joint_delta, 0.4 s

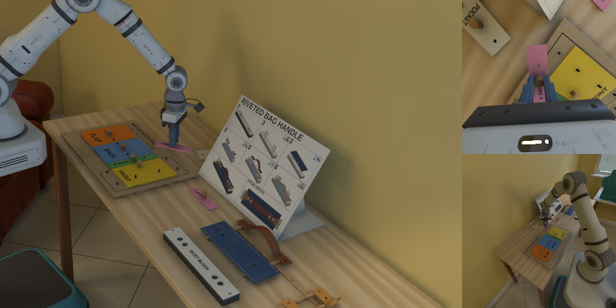R joints 36 38 100 0 41 24, 506 -326 87, 0 -1 -100, -86 -50 0, 17. Torso joints 501. Camera -551 -1620 955, 63 61 -47, 73 -68 9

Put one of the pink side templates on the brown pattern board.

R530511499499491801483
